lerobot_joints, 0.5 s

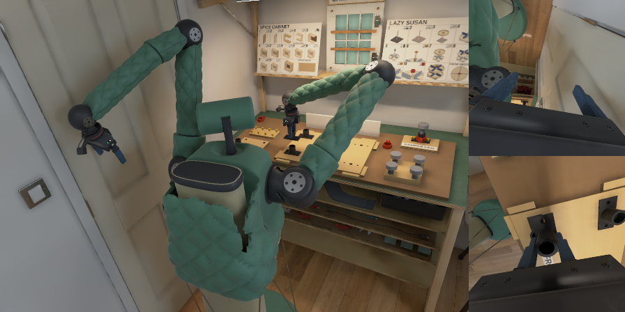R joints 127 26 -124 111 -64 65 -13, 683 -29 140, 0 0 -100, 99 -12 0, 35. L joints 157 -3 24 134 20 84 13, -120 425 426, 32 12 -94, 6 99 15, 110. Torso joints 574. Base. Camera -825 -530 991, 74 44 -51, 43 -89 -14
{"right_j1.pos": 126.6, "right_j2.pos": 25.9, "right_j3.pos": -124.1, "right_j4.pos": 111.5, "right_j5.pos": -63.6, "right_j6.pos": 65.1, "right_j7.pos": -13.0, "right_grip.pos": 32, "left_j1.pos": 157.4, "left_j2.pos": -3.3, "left_j3.pos": 24.0, "left_j4.pos": 134.4, "left_j5.pos": 20.0, "left_j6.pos": 83.8, "left_j7.pos": 12.7, "left_grip.pos": 100, "t1.pos": 574.2, "forward.pos": 0.0, "left.pos": 0.0, "turn_left.pos": 0.0}

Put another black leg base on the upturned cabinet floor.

{"right_j1.pos": 128.0, "right_j2.pos": 40.7, "right_j3.pos": -125.8, "right_j4.pos": 118.9, "right_j5.pos": -68.9, "right_j6.pos": 69.8, "right_j7.pos": -17.4, "right_grip.pos": 0, "left_j1.pos": 157.3, "left_j2.pos": -3.3, "left_j3.pos": 24.0, "left_j4.pos": 134.5, "left_j5.pos": 20.0, "left_j6.pos": 83.9, "left_j7.pos": 12.8, "left_grip.pos": 100, "t1.pos": 573.5, "forward.pos": 0.0, "left.pos": 0.1, "turn_left.pos": 0.0}
